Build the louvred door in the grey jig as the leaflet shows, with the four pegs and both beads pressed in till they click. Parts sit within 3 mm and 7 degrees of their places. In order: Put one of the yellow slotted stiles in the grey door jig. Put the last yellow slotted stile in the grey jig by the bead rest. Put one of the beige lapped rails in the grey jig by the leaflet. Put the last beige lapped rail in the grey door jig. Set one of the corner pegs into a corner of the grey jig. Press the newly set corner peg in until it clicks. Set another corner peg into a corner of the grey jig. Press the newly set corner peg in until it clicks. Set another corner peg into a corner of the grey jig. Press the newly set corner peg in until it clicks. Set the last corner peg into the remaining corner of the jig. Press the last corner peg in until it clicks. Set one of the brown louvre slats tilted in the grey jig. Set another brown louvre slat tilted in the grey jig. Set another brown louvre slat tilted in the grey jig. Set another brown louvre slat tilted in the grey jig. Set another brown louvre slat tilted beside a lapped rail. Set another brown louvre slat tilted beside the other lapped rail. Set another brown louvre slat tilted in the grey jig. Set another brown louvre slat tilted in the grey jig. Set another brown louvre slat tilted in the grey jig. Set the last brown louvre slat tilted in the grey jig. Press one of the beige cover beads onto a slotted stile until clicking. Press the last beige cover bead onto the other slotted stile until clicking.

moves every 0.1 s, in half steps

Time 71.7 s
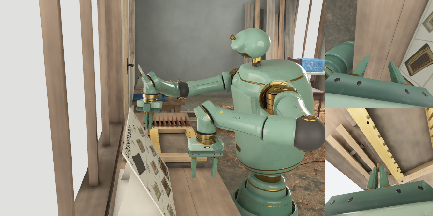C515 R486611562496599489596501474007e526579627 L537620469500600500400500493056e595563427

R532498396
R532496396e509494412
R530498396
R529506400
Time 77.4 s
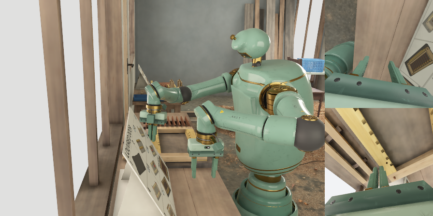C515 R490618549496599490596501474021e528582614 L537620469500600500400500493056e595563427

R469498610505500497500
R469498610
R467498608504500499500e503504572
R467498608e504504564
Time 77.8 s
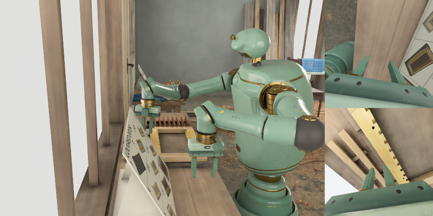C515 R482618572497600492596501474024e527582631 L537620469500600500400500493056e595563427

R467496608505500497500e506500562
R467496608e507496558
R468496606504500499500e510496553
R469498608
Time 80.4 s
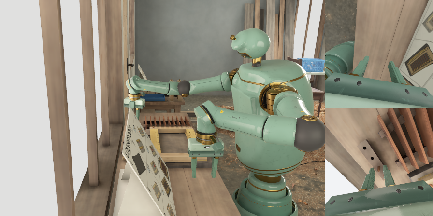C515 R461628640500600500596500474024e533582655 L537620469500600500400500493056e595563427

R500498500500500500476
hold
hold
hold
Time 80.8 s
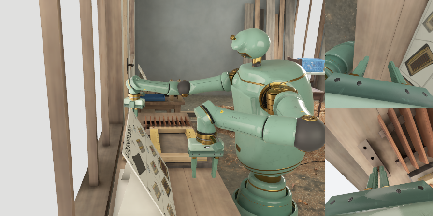C515 R461627640500600500596500474007e533581654 L537620469500600500400500493056e595563427

hold
hold
R502484500
R502466498
R503444496
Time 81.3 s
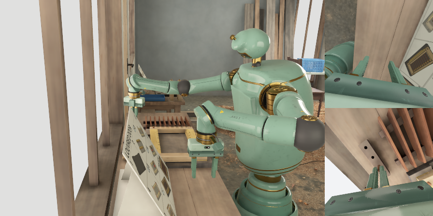C515 R461624640499600500597501474007e533580655 L537620469500600500400500493056e595563427

R508434491
R527442466
R546460440
R559480424
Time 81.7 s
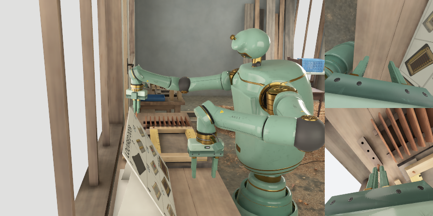C515 R466612634498600501596502474007e533577658 L537620469500600500400500493056e595563427

R567492415
R570500412499500496500
R570500412
R568500411e496502491
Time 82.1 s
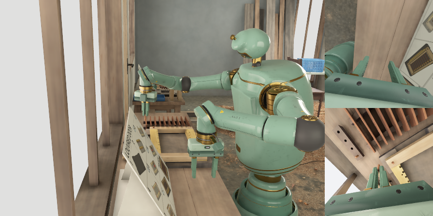C515 R480611615499600501596502474007e535577661 L537620469500600500400500493056e595563427

R568502411
R568502411
R568500411
R568500411
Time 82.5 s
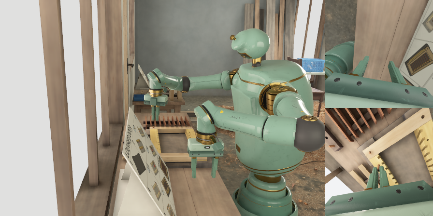C515 R494611597499600501596502474007e532576656 L537620469500600500400500493056e595563427

R570500412
R568498413e483496452
R568498411e482498444
R566500411e483494438
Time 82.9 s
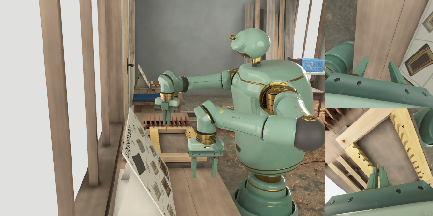C515 R508611578499600500596501474007e528574646 L537620469500600500400500493056e595563427

R566500413e484492434
R566498413
R565498415
R565498415
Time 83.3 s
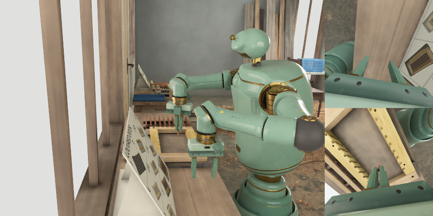C515 R522611559499600501596501474007e525571630 L537620469500600500400500493056e595563427

R566498413e500496416
R566498413498500500500
R565500415
R561506418
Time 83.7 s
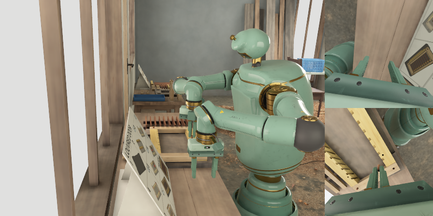C515 R536611540499600501596501474007e526569612 L537620469500600500400500493056e595563427

R555514427e521512425
R536524452
R516528479
R505520495
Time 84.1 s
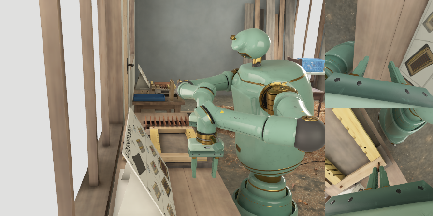C515 R544616529500600500596501474007e529572600 L537620469500600500400500493056e595563427

hold
hold
hold
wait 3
R500506500
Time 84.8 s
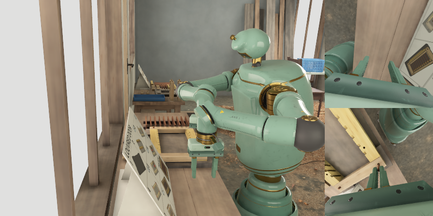C515 R544617529500600500596500474007e529573600 L537620469500600500400500493056e595563427

R500514500498500502500
R500516500
R500512500
R500508500
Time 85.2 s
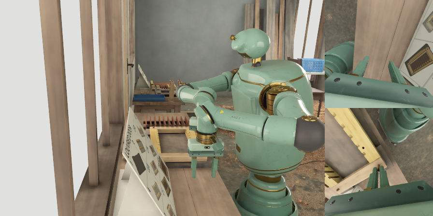C515 R544620529499600499596501474007e529576601 L537620469500600500400500493056e595563427

hold
hold
hold
R502508500
R502516500
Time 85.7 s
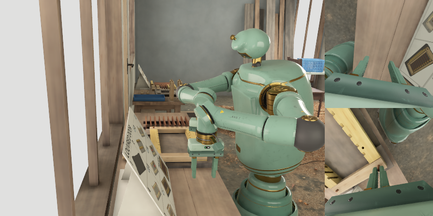C515 R544621529499600499596501474007e529576601 L537620469500600500400500493056e595563427

R500520502
R500520502
R502514500
R502508500500498500514
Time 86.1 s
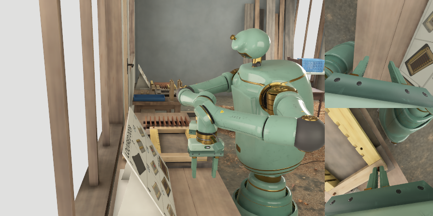C515 R544624529499600499596501474007e530579601 L537619469500600500400500493056e595563427

R500506500500498500506
hold
hold
R502496500
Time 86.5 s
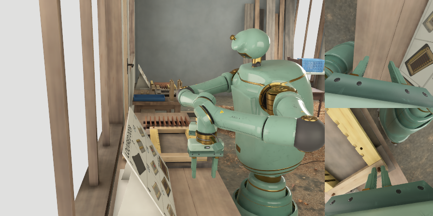C515 R543625529499600499597501474013e530579601 L537620469500600500400500493056e595563427

R502484500
R502474500
R500480500e498490498
Re502500498
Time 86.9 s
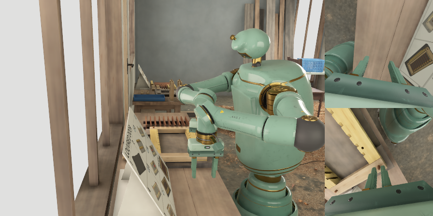C515 R544621529499600498597501474013e530577601 L537620469500600500400500493056e595563427

hold
hold
hold
R502498502500500500487
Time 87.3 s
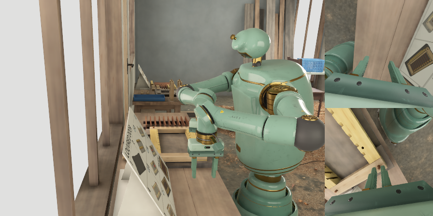C515 R543621529499600499597501474013e530577601 L537620469500600500400500493056e595563427

hold
hold
hold
R500500500
R500506500
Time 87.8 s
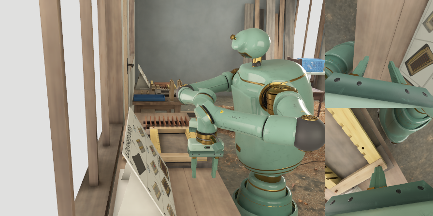C515 R543621529499600499597501474000e530577601 L537620469500600500400500493056e595563427

R502510500
R502514500
R502516500
R500522500
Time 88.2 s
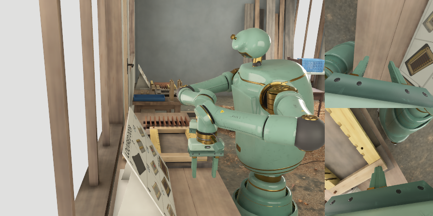C515 R544623529499600498597501474000e530578601 L537619469500600500400500493056e595563427

R500526502
hold
R500518500
hold
hold
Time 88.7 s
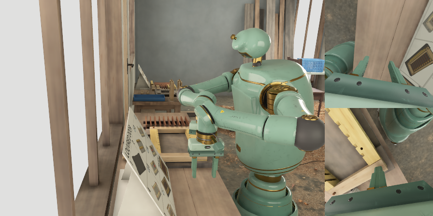C515 R544624529499600498597501474000e530579601 L537619469500600500400500493056e595563427

R500500502
R494482509
R476468532e486482532
R456462559e480482559
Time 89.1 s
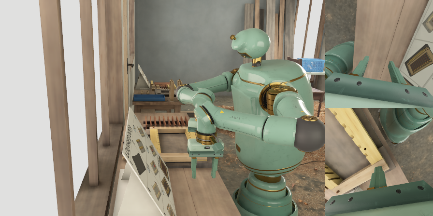C515 R541621532499600499597501474000e529577604 L537620469500600500400500493056e595563427

R440474578e481490578
R433488585502502500524e485498587
R430498588
R430498588
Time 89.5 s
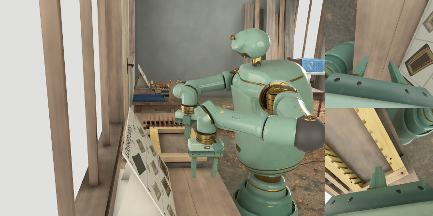C515 R527617549499600499596501474000e526576622 L537620469500600500400500493056e595563427

R432498589
R432500589500500498500e509512579
R430500588e513514572
R430500588e514510566
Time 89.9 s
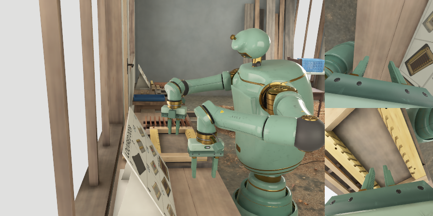C515 R512617568500600498596500474024e527578640 L537619469500600500400500493056e595563427

R430498588e515506558
R430498588e517506552
R431498586e516506546
R431500586e515506538
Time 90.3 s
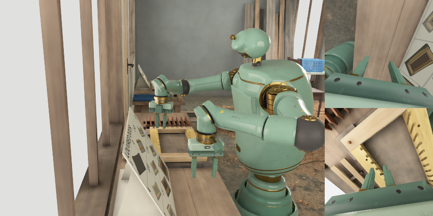C515 R497617587500600499596500474024e531579651 L537620469500600500400500493056e595563427

R431500586502500502500e512504531
R431498586e512504525
R430498588e507504516
R428498588
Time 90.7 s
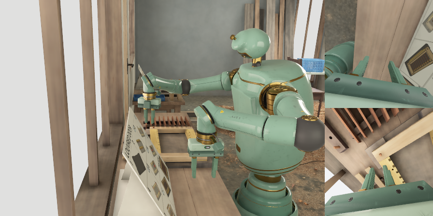C515 R482617606500600499597500474024e534580657 L537619469500600500400500493056e595563427

R428498588
R429498586
R431502583
R439512574
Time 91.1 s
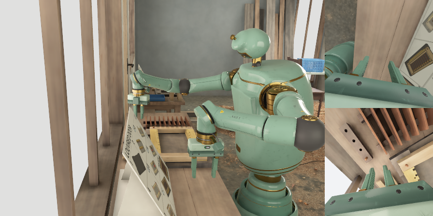C515 R467617625501600499597499474024e532579655 L537620469500600500400500493056e595563427

R460524547
R481528523
R493518505
R498506500
